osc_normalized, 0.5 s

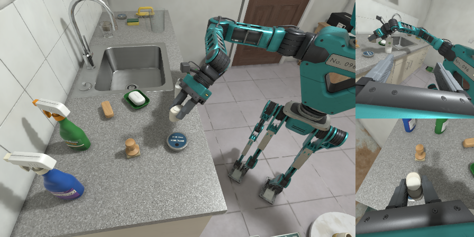R 572 -413 149, 69 -24 -69, -33 -94 0, 34. L 372 61 286, -24 -97 -7, -96 24 12, 94. Camera 911 -161 587, -54 -39 -75, -60 80 1

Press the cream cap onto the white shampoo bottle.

[-0.578, 0.039, 0.268, -0.009, 0.006, 0.537, 0.99, 0.000, -0.001, 0.000, 0.000, 0.000, 0.000, -1.00]
